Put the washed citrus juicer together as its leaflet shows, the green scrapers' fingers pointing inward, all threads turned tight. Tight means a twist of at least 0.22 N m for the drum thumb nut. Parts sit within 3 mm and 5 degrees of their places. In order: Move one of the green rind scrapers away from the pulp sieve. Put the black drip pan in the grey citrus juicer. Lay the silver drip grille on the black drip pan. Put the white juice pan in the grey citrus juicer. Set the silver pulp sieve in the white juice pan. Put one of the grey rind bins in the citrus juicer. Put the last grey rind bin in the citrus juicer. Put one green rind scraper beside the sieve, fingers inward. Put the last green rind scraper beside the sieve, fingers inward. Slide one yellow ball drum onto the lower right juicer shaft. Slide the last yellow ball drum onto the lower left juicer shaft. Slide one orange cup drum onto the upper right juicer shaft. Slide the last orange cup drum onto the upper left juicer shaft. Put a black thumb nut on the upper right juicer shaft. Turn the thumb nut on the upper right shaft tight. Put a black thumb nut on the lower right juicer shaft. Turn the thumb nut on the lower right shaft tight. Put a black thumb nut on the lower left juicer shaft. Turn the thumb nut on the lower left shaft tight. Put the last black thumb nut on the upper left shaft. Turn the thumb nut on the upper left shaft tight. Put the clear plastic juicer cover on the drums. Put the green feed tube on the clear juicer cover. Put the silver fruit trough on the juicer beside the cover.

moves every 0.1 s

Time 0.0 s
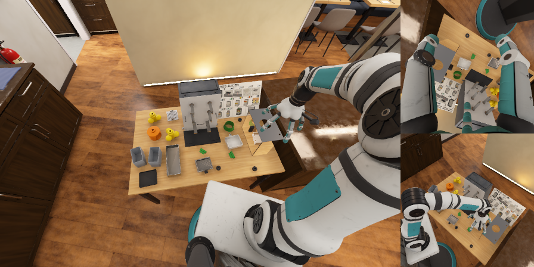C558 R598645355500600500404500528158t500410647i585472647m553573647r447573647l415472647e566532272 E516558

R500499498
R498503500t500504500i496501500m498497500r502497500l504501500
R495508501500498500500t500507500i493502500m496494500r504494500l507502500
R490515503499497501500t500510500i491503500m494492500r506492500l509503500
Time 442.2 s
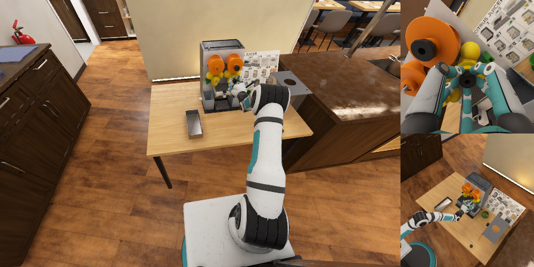C551 R564648483485499599466594495029t500478646i521493646m514518646r487518645l479494646e560579346 E491552

R500499498492500551500
R500499498492500551500
R500499498492500551500m490489493l514503493
R500499498492500550500t500511495i487505493m490487492r507489494l516504492
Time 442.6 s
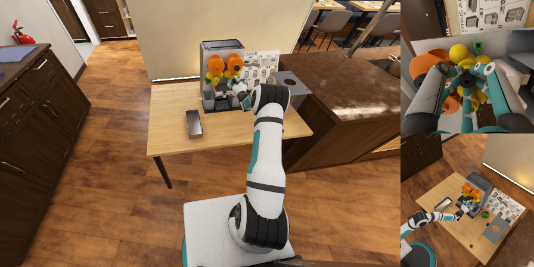C551 R564648483485500599410542487029t500478646i521493645m514518646r487518645l479494646e560579346 E491552

R500499498493500550500t500511494i486505492m489487491r508489493l516504491
R500499498493500551500
R500498498492499551500
R500498498492499551500
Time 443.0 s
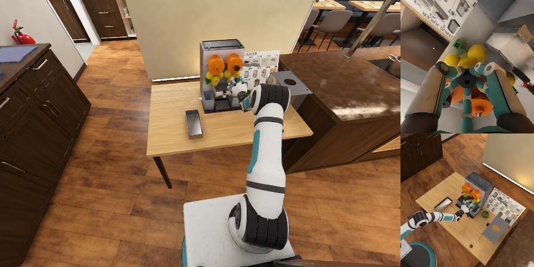C551 R564648483485500599407466486028t500478646i521493645m514518646r487518645l480494646e560579346 E491552

R500498498492500551500
R500498498492500551500t500512494i485506492m488486490r508488493l517504490
R500498498493500551500l518504490
R500498498493500551500
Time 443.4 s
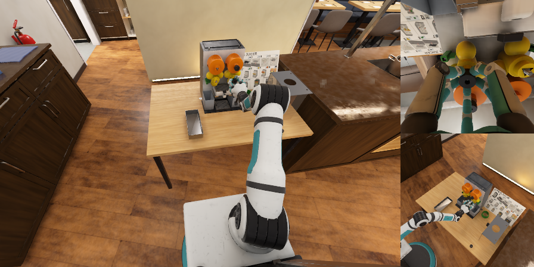C551 R564648483485500599458409493028t500478646i521493645m513518646r487518645l480493646e560579346 E491552

R500498498492500551500i485505492
R500498498492500551500
R500498498493500551500
R500498498493500551500
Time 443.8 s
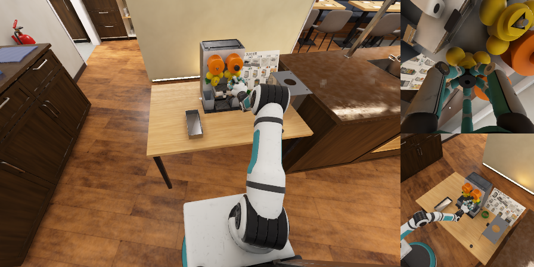C551 R564648483485500599534406505028t500478646i521493645m513518646r486518645l480493646e560579346 E491552

R500498498493500551500
R500498498492500550500
R501498498492499550500
R501498498493500551500
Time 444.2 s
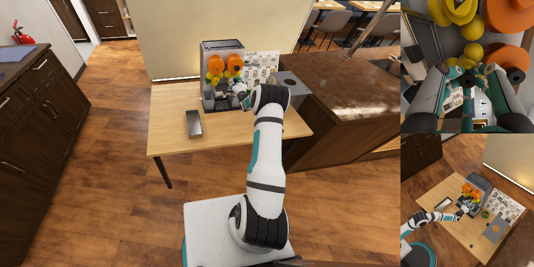C551 R564648483485500599589457514028t500478646i521493645m513518646r486518645l480493646e560579346 E491552

R501498498493500551500
R501498498493500551500r509489493l517505490
R501498498492500551500
R501498498492500551500
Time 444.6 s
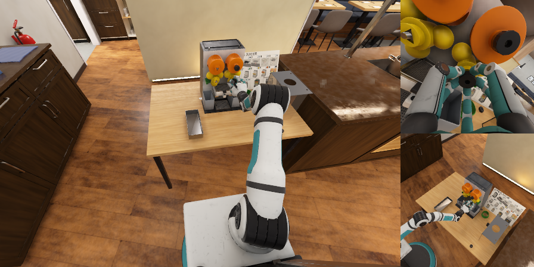C551 R564648483485500599593534515028t500478646i521493645m513518646r487518645l479494646e560579346 E491552

R501498498492500551500
R501498498493500551500
R501499498493500546500
R501499498496500527500
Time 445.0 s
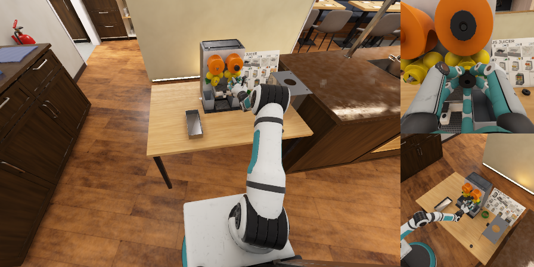C551 R564648483484500599549587508028t500478646i521493645m513518646r487518645l479494646e560579346 E491552

R501499498499501509500
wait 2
Rt500509496i490503495m492490494r506493496l513503494
Rt500503499i497501499m497497499r502498499l504501499
Rt500499500i501500500m500501500r500501500l499500500
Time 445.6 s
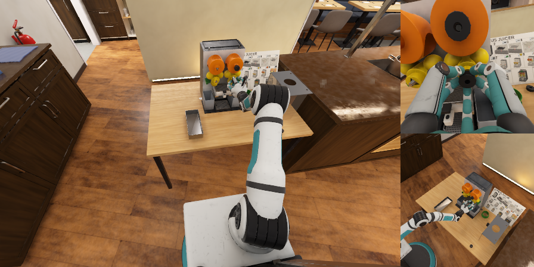C551 R564648483485500599546588507030t500477646i521493646m514518646r486519646l479493646e560580347 E491552

hold
Rt500499499m500501499r500500499
Ri501500499m500501499r500501499l500500499
Rt500497500i503499500m502502500r498503500l497499500
Rt500496500i504499500m502503500r497504500l496499499
Ri503499500r498502500
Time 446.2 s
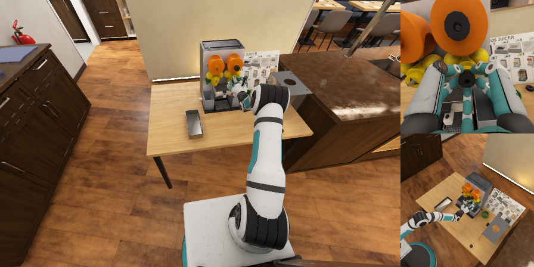C551 R564648483485500599546588507037t500474646i524492645m515521646r484522645l475492646e560579347 E491552

Ri502499500m502502500r499501500l497499500
R500498499501500495500t500498501i502499501m501502501r499501501
R500498499503500477500i502499501l498499501
R500499499506500459500m501501501
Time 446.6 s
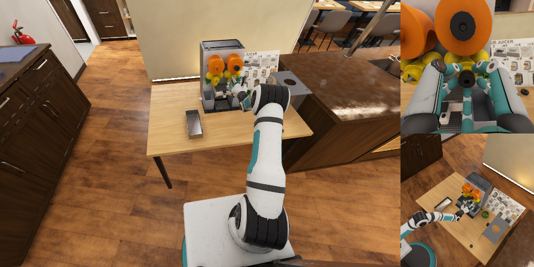C551 R564648483485500599560580509042t500471646i527491646m517524646r483523646l473492646e560579346 E491552

R500499499507500452500
R500499499508500451500i501500500
R500499499508500451500r500501500
R500499499507500451500
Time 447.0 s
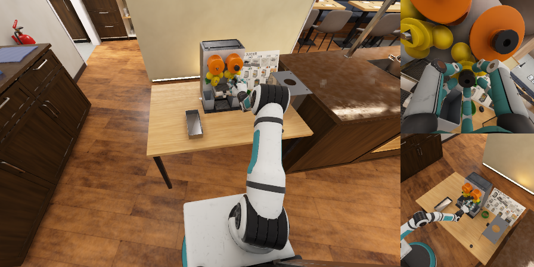C551 R564648483485500599598516515043t500470647i528491646m518524647r483524646l472491646e560580347 E491552

R500498499507500451500
R500499499508500451500
R500499499508500451500
R500499499507500451500
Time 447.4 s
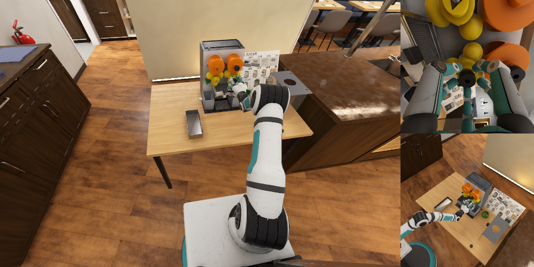C551 R564648483485499599581443512043t500470647i528491646m518524647r483524646l472491646e560580347 E491552

R500498499507500450500
R500499499508500450500
R500499499508500451500
R501499499507500451500
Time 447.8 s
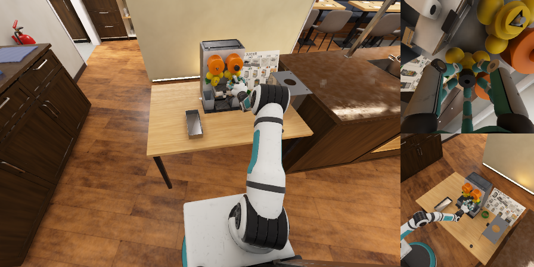C551 R564648483485500599528404504043t500470647i528491646m518524647r483524646l472491646e560580347 E491552

R501498499508500451500
R500499499508500451500
R500499499508501451500
R500498499507501456500
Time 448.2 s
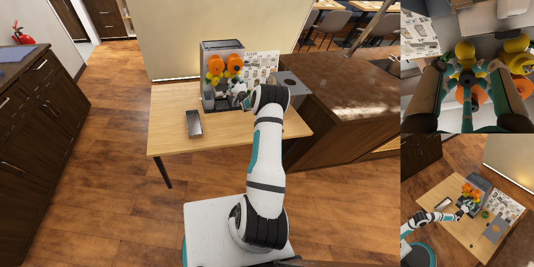C551 R564648483485499599446416491043t500470647i528491646m518524647r483524646l472491646e560580347 E491552

R500499499504500474500
hold
R500499499500500499500
hold
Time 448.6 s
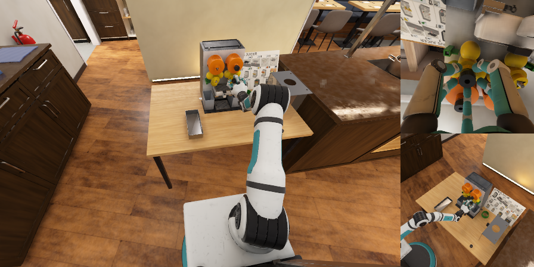C551 R564648483485500599428432489043t500470647i528491646m518524647r483524646l472491646e560579347 E491552

hold
Rt500502500i499500500m498498500r500499500l501500500
Rt500506500i496502500m496495500r503496500l505501500
Rt500509500i492503500m494493500r505493500l508502500
Rt500510500i490503500m495494500r506491500l510503500
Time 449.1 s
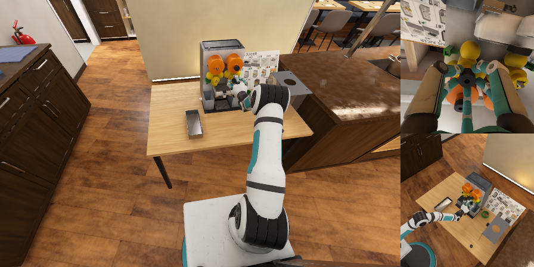C551 R564648483485500599428431489034t500476647i525492646m515520647r485521646l475492646e560579347 E491552

Rt500503500i494502500m497495500r504494500l504502500
Ri499500500m499498499r500499500l501500500
Rt500512493i486504492m490486491r508489492l514504492
Rt500521488i475508483m483477482r515479484l526508483
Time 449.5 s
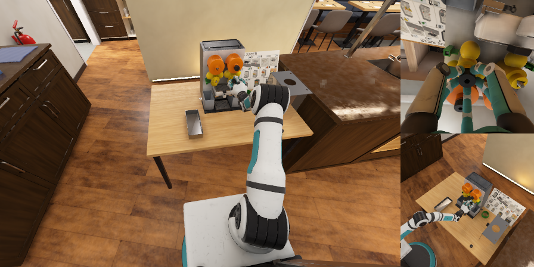C551 R564648483485500599428431489029t500477647i522493647m513518647r487518647l478493647e560579347 E491552

R500499499499500505500t500526484i468511477m480472476r519474478l532510477
R500498498497500524500t500526484m480471476r519474478l532510477
R500498498494500542500i469511477
R500498498493500549500
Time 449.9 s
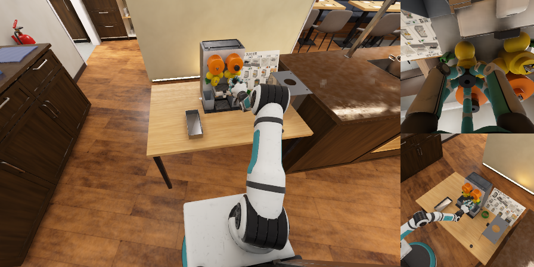C551 R564648483485500599464407494026t500479646i520493646m512518646r488517646l479493646e560579346 E491552

R500498498492500550500
R500498498492500551500
R500498498493500551500
R500498498493500550500
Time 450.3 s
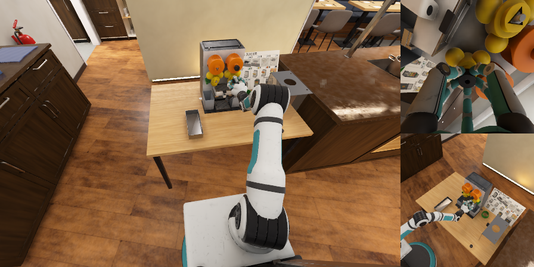C551 R564648483485500599540408506026t500479646i520493646m512518646r488517646l479493646e560579346 E491552

R500498498493500550500
R500498498493500551500
R500498498493499551500
R500498498493499551500
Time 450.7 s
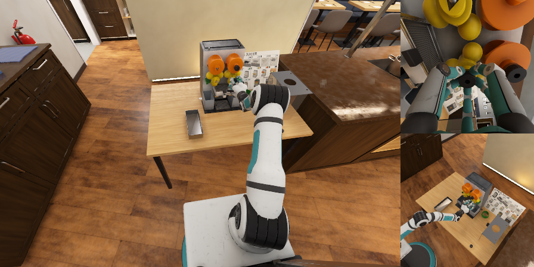C551 R564648483485500599588454513026t500479646i520493646m512518646r488517646l479494646e560580346 E491552

R500498498492500550500i469512478m481471476r518473478
R500498498494500539500
R501498498498500519500l532508478
Ri470514478m478472476r515471478l532507478
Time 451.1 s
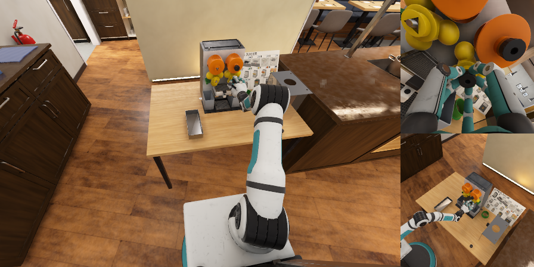C551 R564648483485500599598508515026t500479646i520491646m514516646r490519646l480495646e560580346 E491552

Ri470516477l532506478
hold
R500497498499500508500
R500497498497500520500i470516477m477473475r513470478l532505478
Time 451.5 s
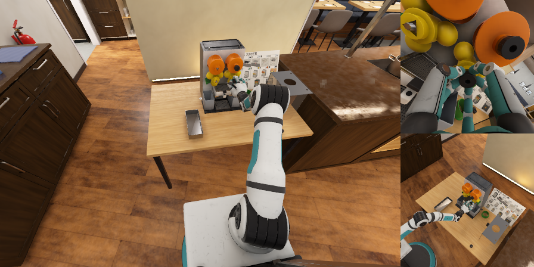C551 R564648483485500599597516515026t500479646i520491646m514516647r490519646l480495646e560580346 E491552

R501497498497500522500
hold
Ri470518476m476474475l532504478
R501497498500500502500
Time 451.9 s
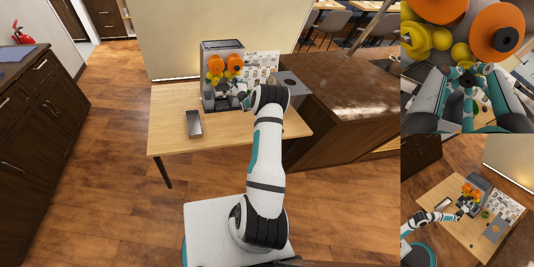C551 R564648483484500599594530515026t500479646i520491646m514516647r490519646l480495646e560580346 E491552

Rr512469477
hold
R501498498499501508500i471519476l532503478
R501498498497501521500
